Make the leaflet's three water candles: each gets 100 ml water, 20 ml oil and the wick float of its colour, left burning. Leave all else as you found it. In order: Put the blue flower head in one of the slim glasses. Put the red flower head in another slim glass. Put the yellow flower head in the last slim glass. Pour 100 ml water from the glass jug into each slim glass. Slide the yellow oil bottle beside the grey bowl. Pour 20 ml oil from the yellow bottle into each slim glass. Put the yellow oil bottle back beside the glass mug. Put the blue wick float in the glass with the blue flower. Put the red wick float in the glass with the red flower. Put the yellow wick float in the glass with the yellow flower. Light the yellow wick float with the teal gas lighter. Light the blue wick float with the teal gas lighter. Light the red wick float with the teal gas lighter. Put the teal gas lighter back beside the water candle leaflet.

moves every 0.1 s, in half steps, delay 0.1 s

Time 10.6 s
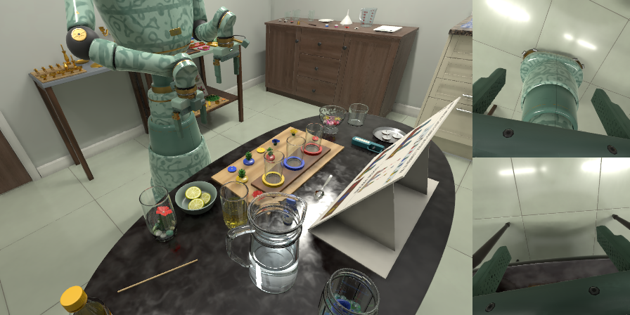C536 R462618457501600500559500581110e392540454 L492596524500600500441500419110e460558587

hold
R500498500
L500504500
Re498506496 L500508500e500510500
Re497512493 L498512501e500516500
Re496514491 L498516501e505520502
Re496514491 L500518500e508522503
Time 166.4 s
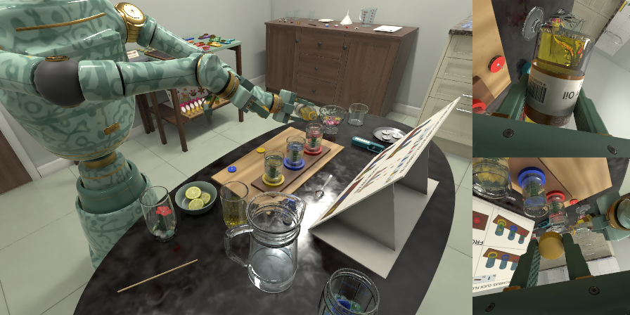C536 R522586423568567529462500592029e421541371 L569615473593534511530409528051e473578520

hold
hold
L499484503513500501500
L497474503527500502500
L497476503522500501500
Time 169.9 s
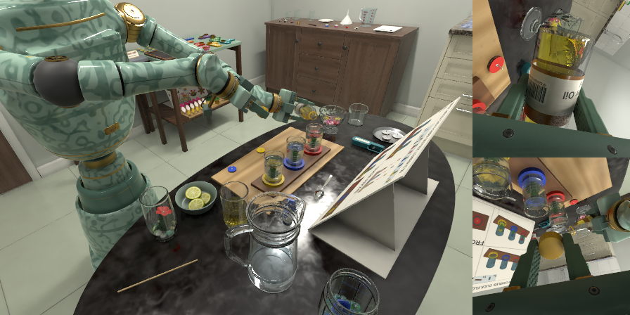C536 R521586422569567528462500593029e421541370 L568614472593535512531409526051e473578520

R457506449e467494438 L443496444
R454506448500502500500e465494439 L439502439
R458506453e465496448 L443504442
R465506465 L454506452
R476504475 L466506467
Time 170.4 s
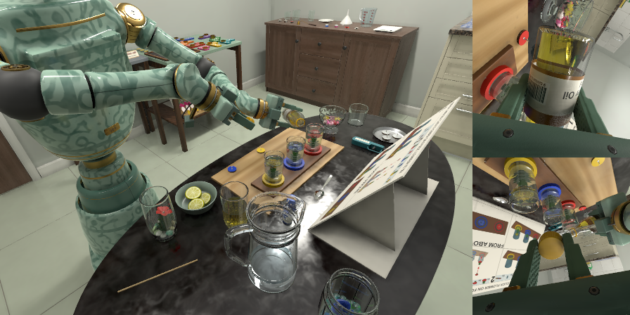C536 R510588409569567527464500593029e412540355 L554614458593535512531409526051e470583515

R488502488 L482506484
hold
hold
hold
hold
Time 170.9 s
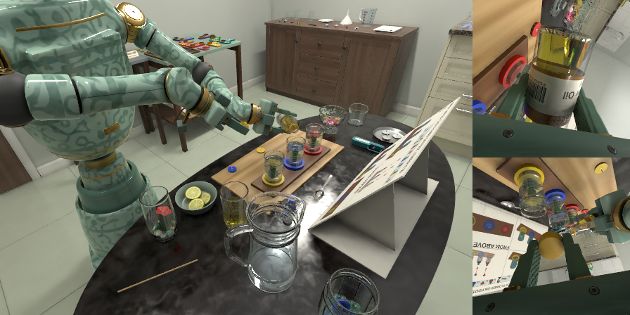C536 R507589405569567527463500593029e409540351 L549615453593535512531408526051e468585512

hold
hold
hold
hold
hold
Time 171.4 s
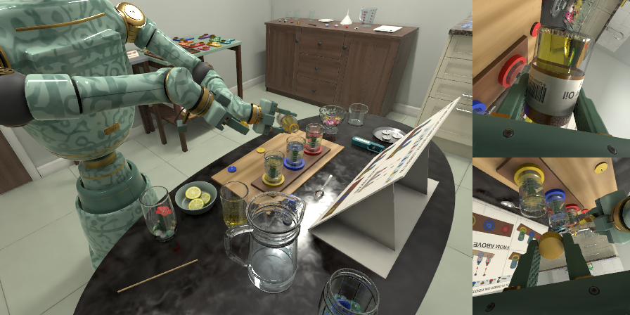C536 R507589405569567527463500593029e409540351 L549615453593535512531408526051e468585512

hold
hold
hold
hold
hold
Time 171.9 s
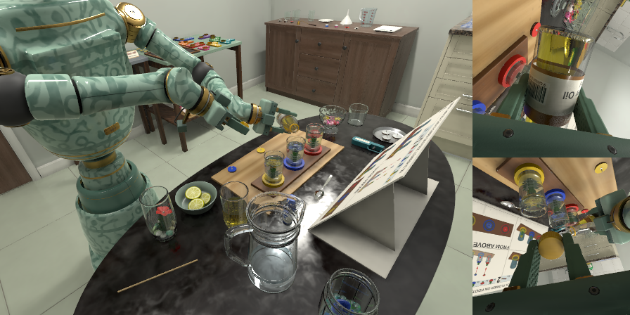C536 R507589405569567527463500593029e409540351 L549615453593535512531408526051e468585512

L499484503513500501500
L498472505527500502500
L497474503525500502500
L498484501515500500500
L500492500506498499500
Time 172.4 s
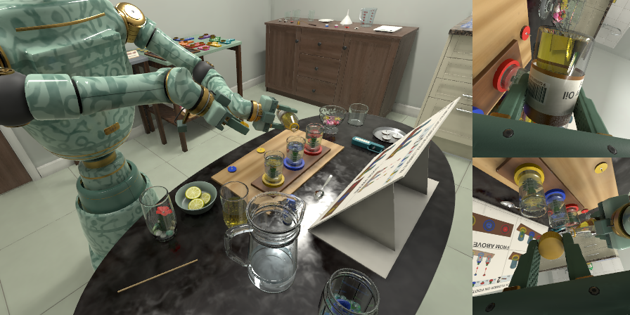C536 R507589405569567527463500593029e409540351 L549611454593534517532406513051e469584510

hold
L498496501500500500500
hold
L498496501502500499500
hold
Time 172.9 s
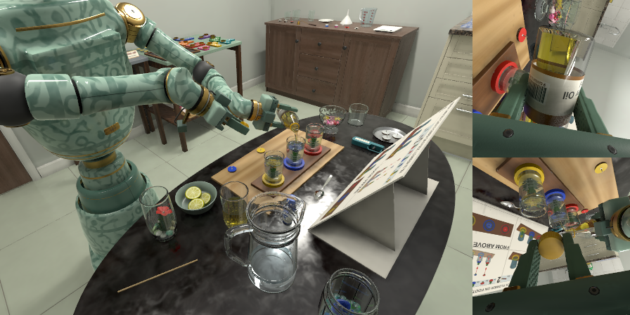C536 R507589406569567527463500593029e409540351 L549610454593533518532406511051e470584510

hold
hold
L498496501501500502500
L498496501503500501500
hold
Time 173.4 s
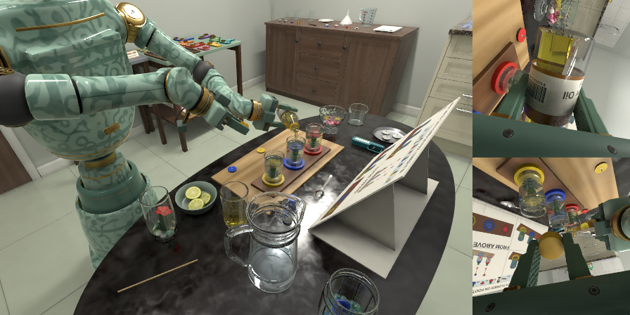C536 R507589405569567527463500593029e409540351 L549610454592533519532406510051e470584510

L497498499499500498500
L499506498490500498500
L499516498480500500500
L500518500478500499500
L497514499481500497500
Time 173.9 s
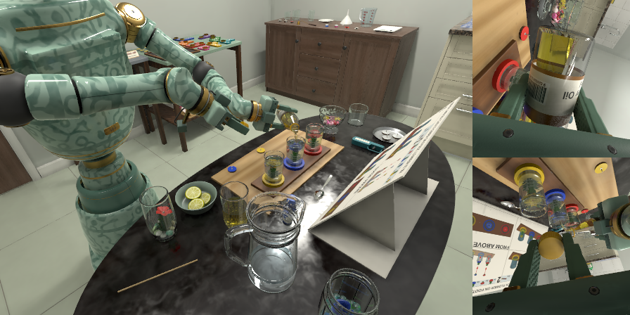C536 R507589405569567527463500593029e409540351 L549612454593534517531406516051e469584510

L497508499
hold
hold
hold
hold
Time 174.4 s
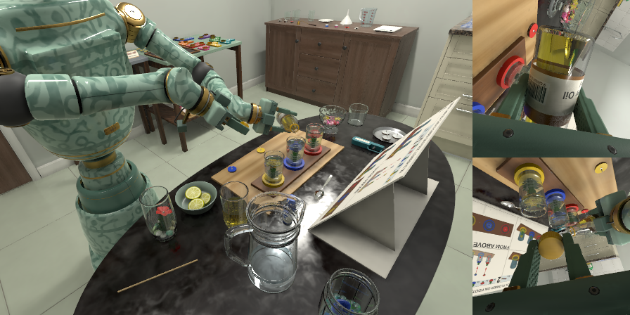C536 R507589405569567527463500593029e409540351 L549614453593534514530408523051e468585511

hold
hold
L498498501498500501500
hold
hold
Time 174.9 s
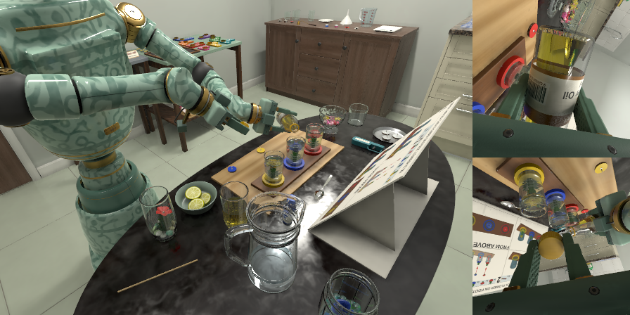C536 R507589405569567527463500593029e409540351 L549614453593534514531408524051e468585511

hold
hold
hold
hold
hold
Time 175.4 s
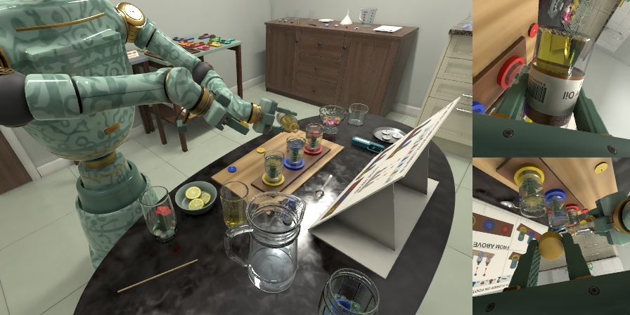C536 R507589405569567527463500593029e409540351 L549614454593535514531408524051e468585511

hold
hold
hold
R497498499 L497496499
R488500488 L489490489
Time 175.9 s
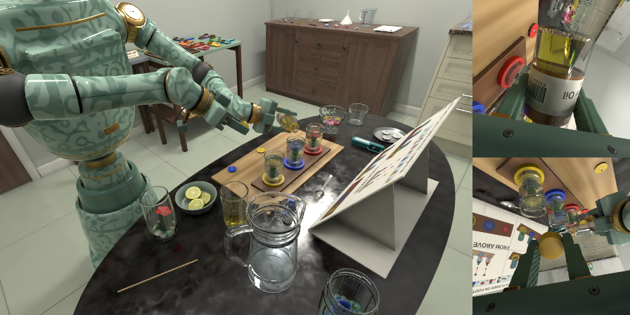C536 R507589405569567527463500593029e409540351 L549614454593535514531408524051e468585511

R476502473 L475484476
R463504459 L458486457
R455506450500502500500 L445494443
R454508448 L438500437
R458506453 L440506441
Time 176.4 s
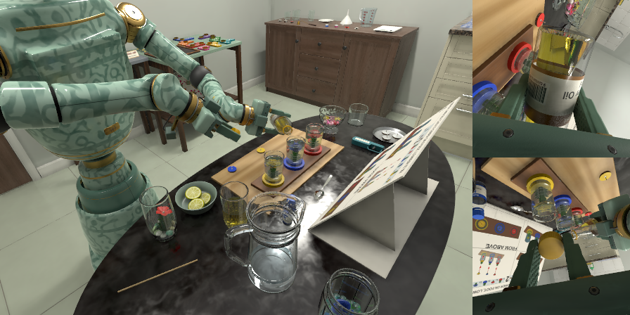C536 R500590397570567526464500593029e402541343 L541612445593535513531408524051e466588505

R467504464 L454508454
R478502474 L467508468
R488502488 L482504484
R497500497
hold
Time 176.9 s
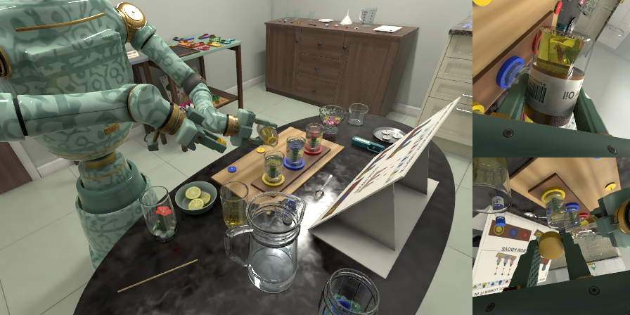C536 R492591388570567526464500593029e393541337 L530614434593534514531408524051e461592496

hold
hold
hold
hold
hold
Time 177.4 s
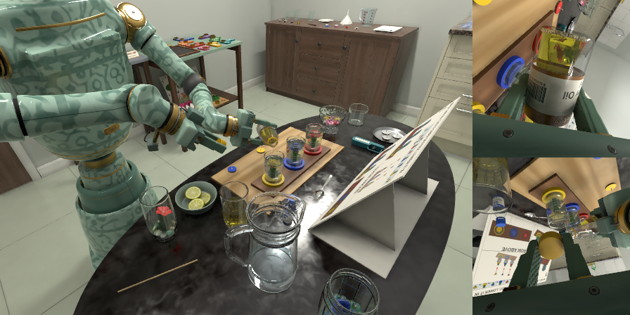C536 R493591388569567526464500593029e393541337 L530614434593535514531408524051e461592496

hold
hold
hold
hold
hold
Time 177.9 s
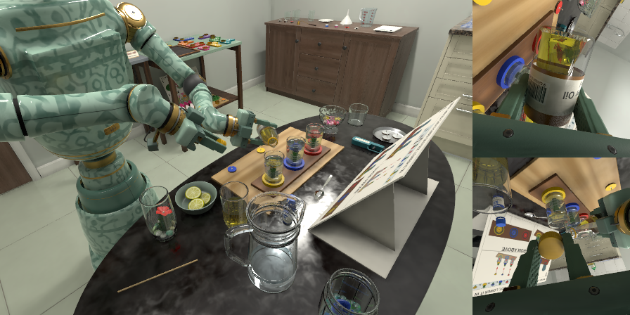C536 R493591388569567526464500593029e393541337 L530614434593535514531408524051e461592496

L498484501515500500500
L499472503529500501500
L499476503525500502500
L499486503513500501500
L499492503
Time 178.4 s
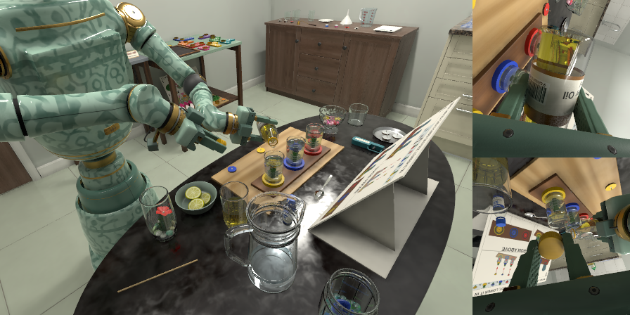C536 R493591388569567526464500593029e393541337 L530610434593533518531406510051e462591494

L498496501503500501500
hold
hold
L498496501
L498496501502500499500
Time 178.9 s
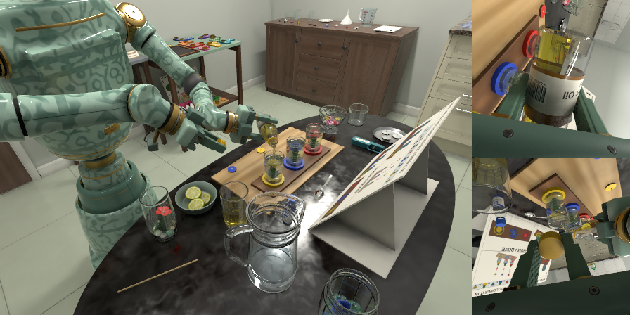C536 R493591388569567526464500593029e393541337 L530609434592533519532406507051e462591494

hold
hold
L500496500
hold
L498496501502500499500
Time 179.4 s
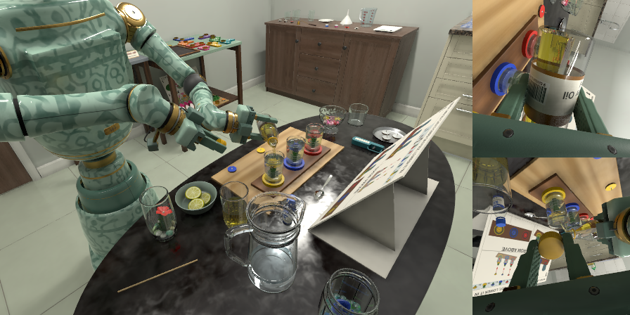C536 R493591388569567526464500593029e393541337 L530609434593533520532405507051e462591494

L498498501500500500500
L498508501491500499500
L500516500481500497500
L500518500480500498500
L499514498482500499500
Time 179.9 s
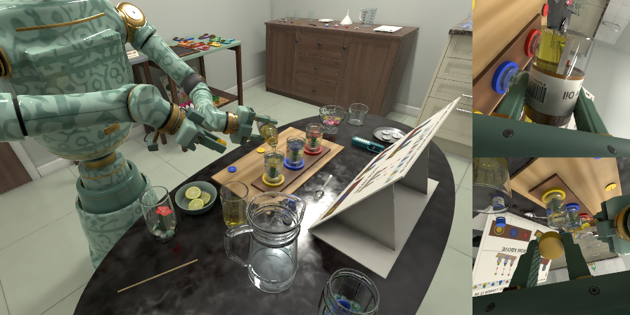C536 R493591388569567526464500593029e393541337 L530611434593533518531406513051e461591495

L497506499488500498500
hold
hold
hold
hold
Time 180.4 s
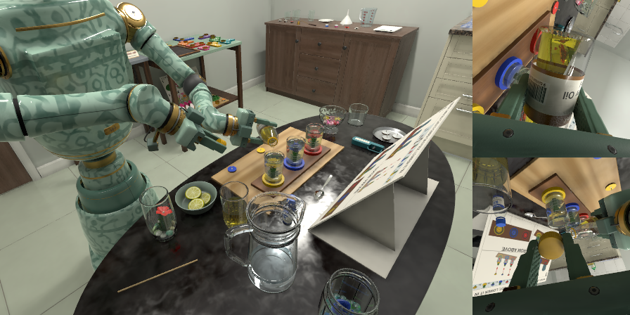C536 R493591388569567526464500593029e393541337 L530613434593534515530407521051e461592496

hold
hold
hold
hold
hold
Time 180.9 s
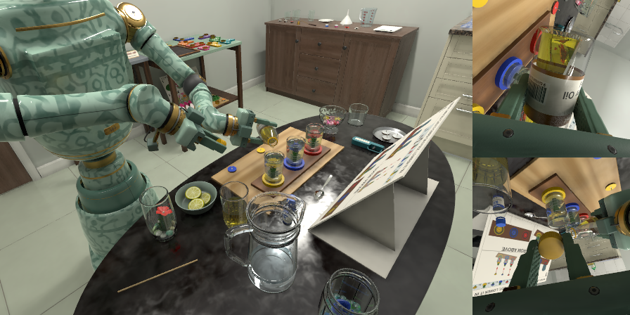C536 R493591388569567526464500593029e393541337 L530613434593534515531407521051e461592496

hold
hold
hold
hold
hold
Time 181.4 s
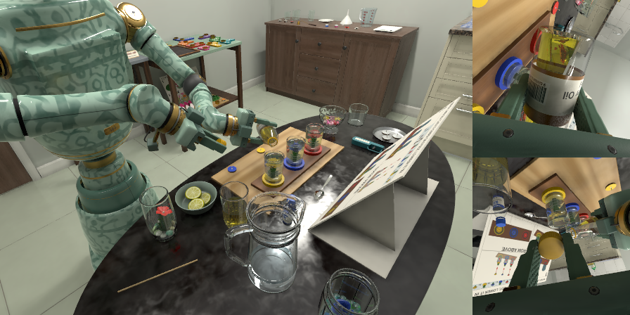C536 R493591388569567526464500593029e393541337 L530613434593534515531407521051e461592496

hold
hold
hold
hold
hold
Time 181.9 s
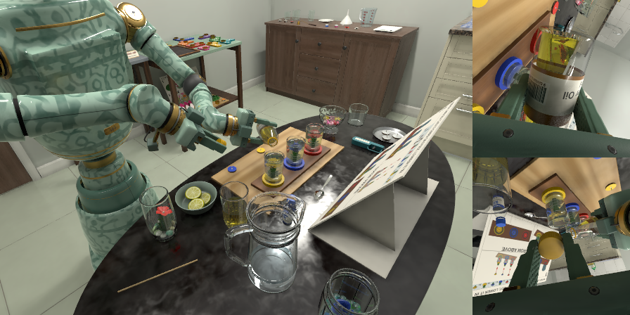C536 R493591388569567526464500593029e393541337 L530613434593534515531407521051e461592496

hold
hold
hold
hold
R495496504501494502500 L500498504493500499500
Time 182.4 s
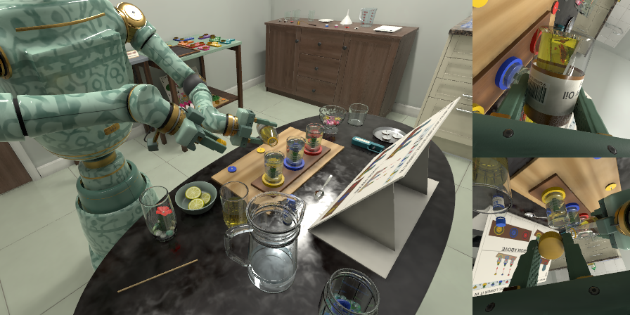C536 R493591388569567526464500593029e393541337 L530613434593534515531407521051e461592496

R492494508499484503500e502480499 L498498512484500498500
R489492511496474506500e505476502 L497498514475500498500
R487490514493466509500 L499500513469500498500
R482488519492456512500 L499502509466500497500
R478486520492448512500 L500504504464500496500
